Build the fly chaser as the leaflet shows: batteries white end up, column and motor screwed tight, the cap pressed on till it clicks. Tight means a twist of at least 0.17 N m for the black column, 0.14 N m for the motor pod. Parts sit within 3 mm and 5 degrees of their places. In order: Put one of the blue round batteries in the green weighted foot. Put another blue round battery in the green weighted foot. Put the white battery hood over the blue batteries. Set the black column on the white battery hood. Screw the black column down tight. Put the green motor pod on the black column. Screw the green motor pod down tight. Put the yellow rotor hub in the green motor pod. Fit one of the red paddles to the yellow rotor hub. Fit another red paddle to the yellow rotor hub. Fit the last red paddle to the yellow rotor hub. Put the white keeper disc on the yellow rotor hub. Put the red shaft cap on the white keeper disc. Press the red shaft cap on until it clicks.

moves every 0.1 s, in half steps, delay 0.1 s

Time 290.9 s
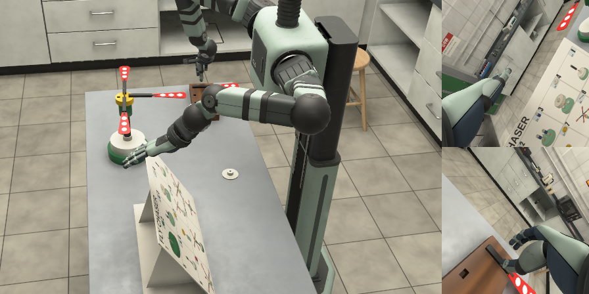C538 R488802755500600500483500599030t513518605i520561606m505561605r492534556e473691719 L468743537500600500600500494025t547413562i523380582m503371585r485378582e555679512

R502500500
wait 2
R500504500
R500510500
R500518502
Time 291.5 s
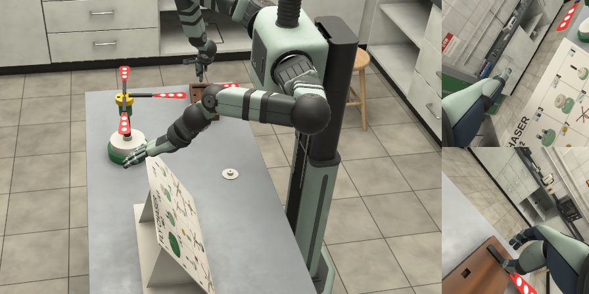C538 R488803754500600500483500599030t513518605i520561606m505561605r492534556e472691719 L468743537500600500600500494025t547413562i523380582m503371585r485378582e555679512

R500524504
R500528502500498500500
R500528502
R502524500
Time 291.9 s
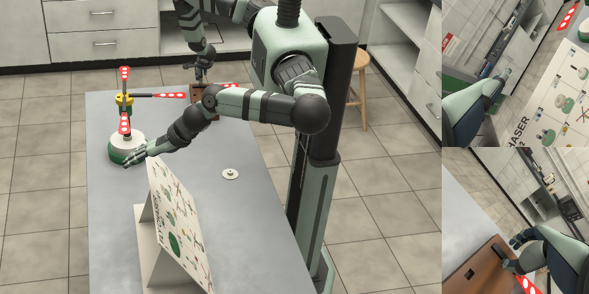C538 R487809755500600500483500598030t513518605i520561606m505561605r492534556e472696719 L468743537500600500600500494025t547413562i523380582m503371585r485378582e555679512

R502520500
R502514500
R502508500
R502504500
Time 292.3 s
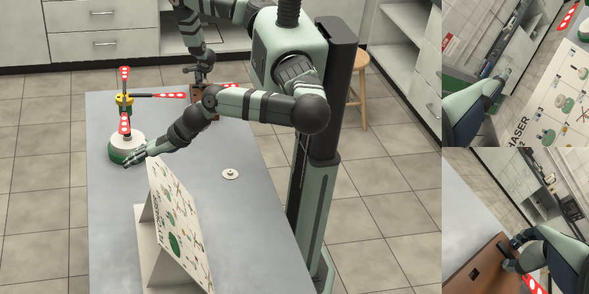C538 R487812755500600500482500598030t513518605i520561606m505561605r492534556e472701719 L468743537500600500600500494025t547413562i523380582m503371585r485378582e555679512

hold
hold
hold
Rt500500499i500500499
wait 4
Rt500499500i500501500
Rt500503500i500498500m500496500
Rt500504501i500497501m500495500
hold
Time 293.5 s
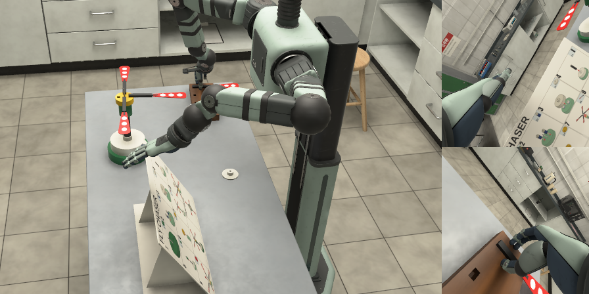C538 R487813755500600500483500598030t513518604i520561605m505560605r492534556e472701719 L468743537500600500600500494025t547413562i523380582m503371585r485378582e555679512

Rt500504500i500496500m500495500
Rt500506500i500494500m500495500
Ri500494500m500495500
Rt500505500i500495500m500495500
